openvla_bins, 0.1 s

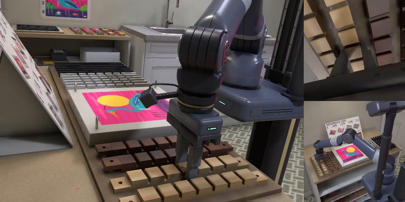R 65 125 555, -9 94 34, -40 -34 85, 29. Base. Camera 329, 9 -94 -34

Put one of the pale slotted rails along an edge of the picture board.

129 123 126 128 128 128 3 128 128 128
